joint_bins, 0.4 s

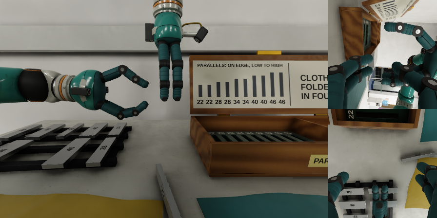R joints 108 35 -63 82 94 -101 -115, 507 -7 162, 0 1 -100, -100 -9 0, 115, tips 0 -67 145, 12 65 147, -12 65 147. L joints 63 61 -48 94 -23 46 -88, 510 51 151, 2 -100 -9, 0 -9 100, 31, tips 0 25 145, 12 -24 147, -12 -24 146. Torso joints 441. Base. Head 0 12. Camera 198 0 184, 98 0 -21, 0 -100 0

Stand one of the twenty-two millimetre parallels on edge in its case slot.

128 128 128 128 128 128 128 245 128 126 128 128 130 129 128 130 128 146 150 116 118 112 148 149 64 128 128 128 128 128 128 128 128 128 128 128 128 128 128 128
